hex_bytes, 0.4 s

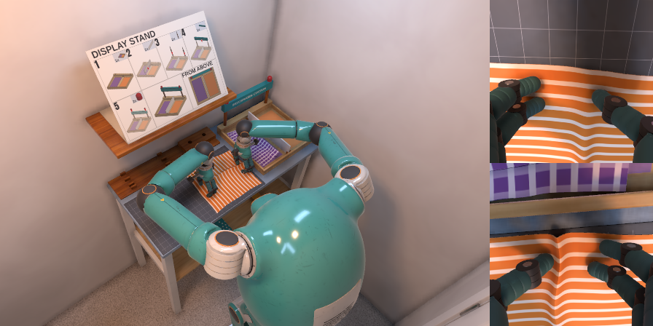R 90 1255 1005, 2 100 -2, 65 -2 -76, 38, tips 0 -26 143, 12 35 146, -12 24 144. L -63 1253 878, 1 100 -1, -64 1 77, 48, tips 0 29 146, 12 -38 146, -12 -34 147. Base. Camera 1270, 7 77 63, 100 -8 0

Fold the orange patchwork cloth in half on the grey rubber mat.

800800800800800800DEF80084C8048007A68048007A3801800800800800800800BD48007CA800800800800800800800800800800
